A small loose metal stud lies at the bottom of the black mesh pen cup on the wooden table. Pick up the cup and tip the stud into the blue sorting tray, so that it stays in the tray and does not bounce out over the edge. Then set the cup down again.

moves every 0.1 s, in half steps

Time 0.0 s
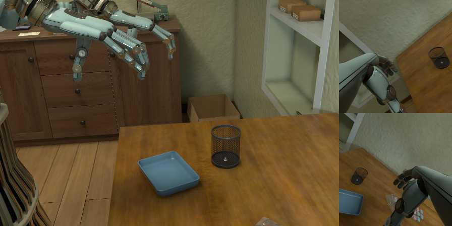C525 R466564436500600500600500505108t516523626i525655627m507655627r489656622l472656603e388550378 L481583527500600500400500494108t516477626i525345627m506345627r489344622l472344603e420563593

hold
R508508502503502499500
R519520506507504498500
R539540509514506496500
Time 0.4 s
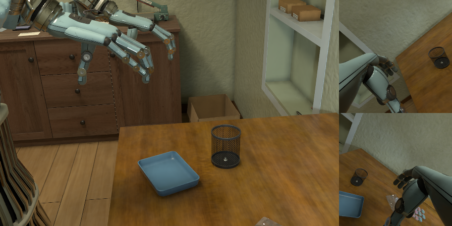C525 R468566437500600503600499504108t516523626i525655627m507655627r489656622l472656603e389552379 L481583527500600500400500494108t516477626i525345627m506345627r489344622l472344603e420563593

R557558512521508494500
R566570517525512494500
R568574518528514492500
R567574520530514491500
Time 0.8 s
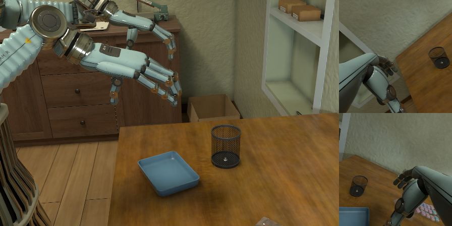C525 R485582442506597523600495494108t516523626i525655627m507655627r489656622l472656603e393567383 L481583527500600500400500494108t516477626i525345627m506345627r489344622l472344603e420563593

R567574520533514490500
R565574519533514490500
R563574521533514490500
R560570522533516490500
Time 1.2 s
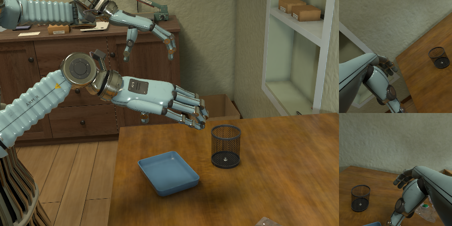C525 R499598448515588545598492482108t516523626i525655627m507655627r489656622l472656603e395586392 L481583527500600500400500494108t516477626i525345627m506345627r489344622l472344603e420563593

R556566523533516490500
R551562523533516490500
R546560521532518492500
R541556522532518492500
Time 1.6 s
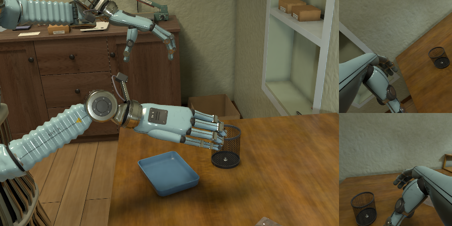C525 R510609453525575561595492471108t516523626i525655627m507655627r489656622l472656603e396601405 L481583527500600500400500494108t516477626i525345627m506345627r489344622l472344603e420563593

R539552521533516490500
R533548521535516490500
R529544522535516490500
R524538523532516492500
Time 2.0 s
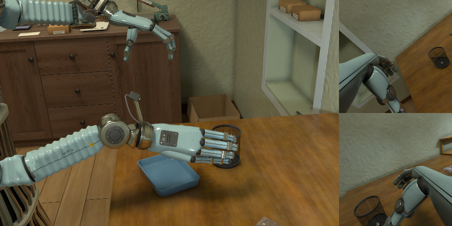C525 R519620459538553576590496457108t516523626i525655627m507655627r489656622l472656603e395611420 L481583527500600500400500494108t516477626i525345627m506345627r489344622l472344603e420563593

R518534521530516491500
R513526517525514494500
R507518511518510497500
R503508505509506497500
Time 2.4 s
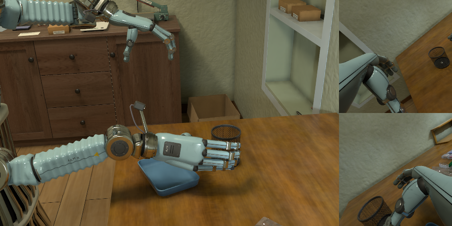C525 R522624463546539580587500450108t516523626i525655627m507655627r489656622l472656603e394617432 L481583527500600500400500494108t516477626i525345627m506345627r489344622l472344603e420563593

hold
R500500500
hold
Rt500501500i500499500m500499500r500499500l500499501
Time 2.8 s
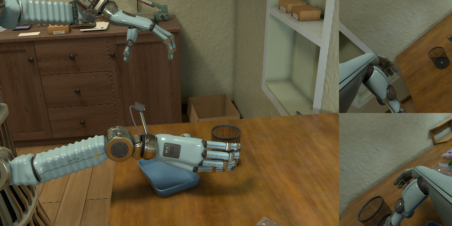C525 R522624463547537580586499449108t516523626i525655627m507655627r489656622l472656603e394618433 L481583527500600500400500494108t516477626i525345627m506345627r489344622l472344603e420563593

R504504508t500502500r500496500l500497502
R511512518t500507502i500495502m500497501
R518522533t500502500i500498500m500499500r500497500l500499501
R524528544t500507502i500494502m500497501
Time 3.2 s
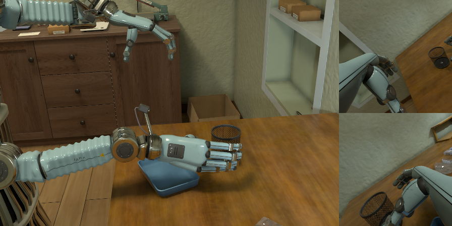C525 R525628468547537580586499449108t516528627i525651628m507653628r489652622l472654605e396617437 L481583527500600500400500494108t516477626i525345627m506345627r489344622l472344603e420563593

R527528547t500511501i499492502m500495500
R527524547501502503500t500499500i500499500m500499500
R524518544t500496498i500503498m500500499
R519514538
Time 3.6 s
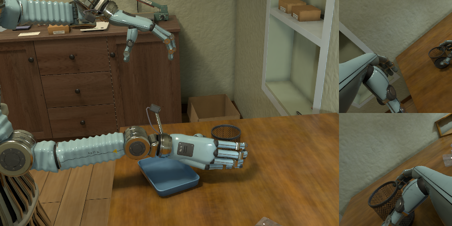C525 R530633477547537580586501449103t516530628i525649629m506651628r489652622l472653605e402616448 L481583527500600500400500494108t516477626i525345627m506345627r489344622l472344603e420563593

R515508526
R509504518
R506500508
R501500503500500500500
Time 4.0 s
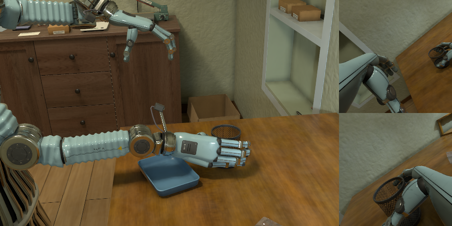C525 R533634482547537580586501449106t516528626i525651627m506651627r489652622l472653605e405614453 L481583527500600500400500494108t516477626i525345627m506345627r489344622l472344603e420563593

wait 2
Rt500501500i500499500m500499500r500499500l500499501
Rt500503502i500495500m500495500r500495500l500496501
Rt500505501m500495500
Rt500504500i500495500m500495500r500495500l500496500
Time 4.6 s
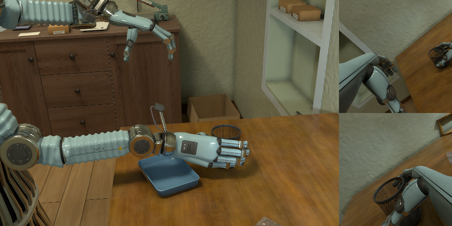C525 R533634482547537580586501449098t516531628i525646627m506647627r489647622l472649607e405614452 L481583527500600500400500495108t516477626i525345627m506345627r489344622l472344603e420563593

Rt500506499i500495500m500495500r500495500l500496499
Ri500495500m500495500r500495500l500496500
Ri500495500m500495500r500495500l500496499
Ri500495500m500495500r500495500l500495500
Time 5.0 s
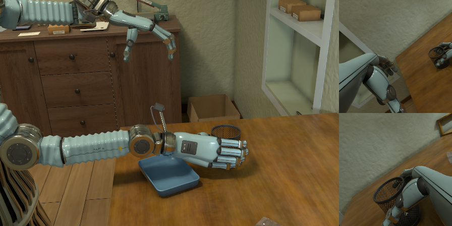C525 R533634482547537580586501449091t516534628i525641627m506641627r489642622l472644607e405614452 L481583527500600500400500495108t516477626i525345627m506345627r489344622l472344603e420563593

Rt500504499i500495500m500495500r500495500
Rt500498499i500495500m500499500r500499500l500495500
Rt500502500i500498500m500499500r500499500l500496500
Rt500507501i500495501m500497500r500498501
Rt500513502i500492501m500495500
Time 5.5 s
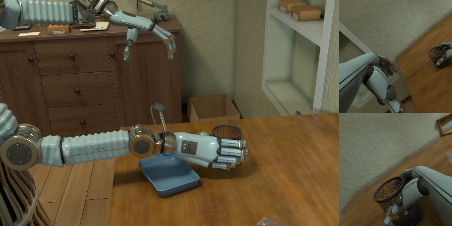C525 R533634482547537580586500449085t516537627i525638627m506639627r489640622l472637607e405614452 L481583527500600500400500495108t516477626i525345627m506345627r489344622l472344603e420563593

R500494500t500512502m500495501r500497501
R500482500t500512502i499489501m500493501l500498500
R500466500
R498456499m500492500
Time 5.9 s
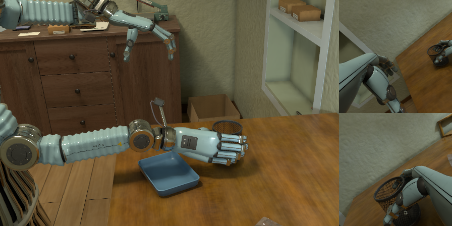C525 R533630482547537580586501449081t516540628i524638627m506639627r489640623l472635607e405614452 L481583527500600500400500494108t516477626i525345627m506345627r489344622l472344603e420563593

R498456499e501498490
R500464500
R500478500
hold
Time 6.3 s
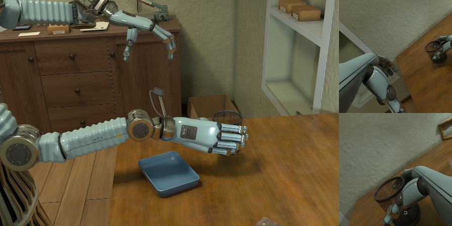C525 R533623482547537580586501449081t516540628i524638627m506638627r489639623l472635607e405614451 L481583527500600500400500494108t516477626i525345627m506345627r489344622l472344603e420563593

hold
R498498499498500499500
R495494496494498498500
R490488492486496498500
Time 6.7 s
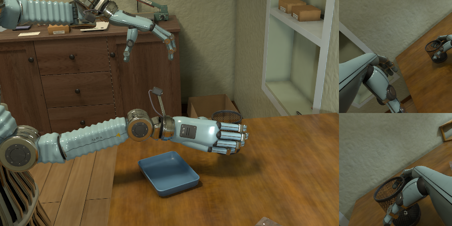C525 R532622481547540579586498449081t516540628i524638627m506638627r489639623l472635607e405614450 L481583527500600500400500494108t516477626i525345627m506345627r489344622l472344603e420563593

R483482486476494496500
R476478484470492496500e488504452
R471478480468492496500e486502445
R470482477466492495500e484500446
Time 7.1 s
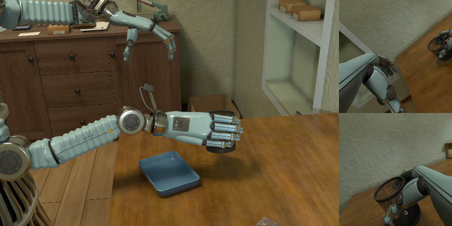C525 R527619477545556570588484456081t516540628i524638627m506638627r489639623l472635607e402615442 L481583527500600500400500495108t516477626i525345627m506345627r489344622l472344603e420563593

R467484479466492495500
R465486478465490497500
R466488476465490497500
R464492475466490495500
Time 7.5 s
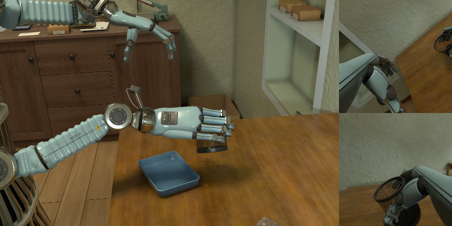C525 R520617472543570557590473466081t516540628i524638627m506638627r489639623l472635607e398615431 L481583527500600500400500495108t516477626i525345627m506345627r489344622l472344603e420563593

R463494477466490495500
R463496477465492497500
R464500475465492497500
R464504475466490495500
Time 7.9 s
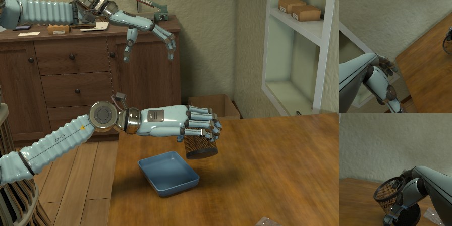C525 R511617465542583537591462482081t516540628i524638627m506638627r489639623l472635607e393613420 L481583527500600500400500495108t516477626i525345627m506345627r489344622l472344603e420563593

R464506475466490495500
R466508476465492497500
R467512479465492497500e480484458
R468514481466492495500e480484460
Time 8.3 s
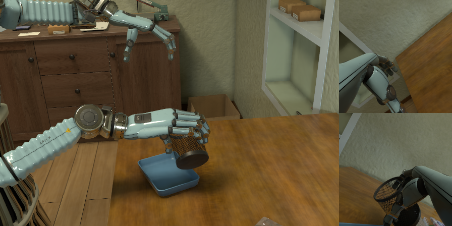C525 R503620459543589516590456499081t516540628i524638627m506638627r489639623l472635607e388610411 L481584527500600500400500494108t516477626i525345627m506345627r489344622l472344603e420563593

R468520481466492495500e477486467
R470520484465492497500
R471526484467492498500
R477526486468492496500
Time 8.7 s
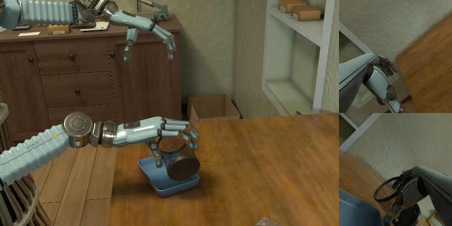C525 R498624454546589498588455514081t516540628i524638627m506638627r489639623l472635607e382608405 L481583527500600500400500494108t516477626i525345627m506345627r489344622l472344603e420563593

R482524490475494498500
R489516494484496499500
R494508498492498499500
hold
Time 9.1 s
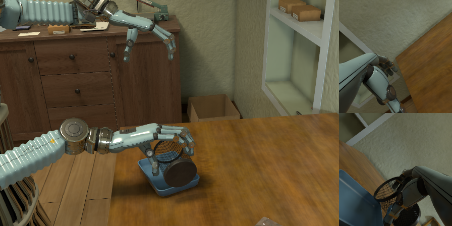C525 R495628452547587487587456524081t516540628i524638627m506638627r489639623l472635607e380607403 L481583527500600500400500494108t516477626i525345627m506345627r489344622l472344603e420563593

hold
R499502504494498500500
R500510506485496499500
R499516510478494497500
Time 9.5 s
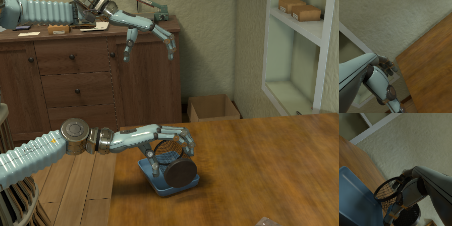C525 R495630453548586482586458529081t516540628i524638627m506638627r489639623l472635607e381607403 L481583527500600500400500494108t516477626i525345627m506345627r489344622l472344603e420563593

R498518512473494498500
R496514511475494498500t499508500i500488501
R497508510480494498500
R498506508482496498500
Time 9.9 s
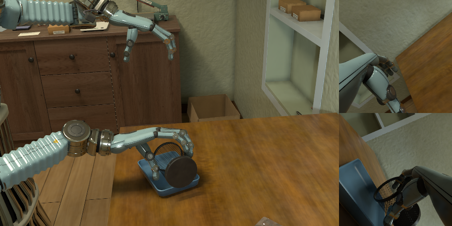C525 R495633455551580469584462540082t516539627i525637627m506638628r489639623l472635607e382607404 L481583527500600500400500494108t516477626i525345627m506345627r489344622l472344603e420563593

R498504508484496499500
R498504506487496500500
R498504506488496498500
R498502506488496498500
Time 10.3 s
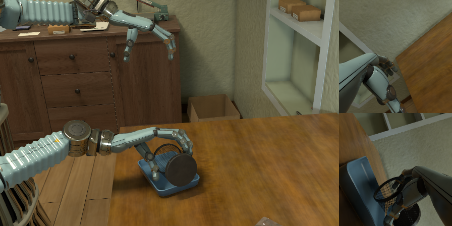C525 R495634456553576462582466546082t516539627i525637627m506638628r489639623l472635607e384607404 L481583527500600500400500494108t516477626i525345627m506345627r489344622l472344603e420563593

R498502506490496499500
R498502506488498498500
R498502506487498500500
R498500506487496500500
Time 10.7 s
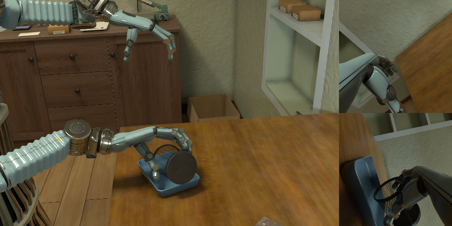C525 R495634457554572457581470551082t516539627i525637627m506638628r489639623l472635607e385607405 L481583527500600500400500494108t516477626i525345627m506345627r489344622l472344603e420563593

R496500505488496498500
R496500505488496498500e508492496
R498498506490498499500
R498498506490498499500
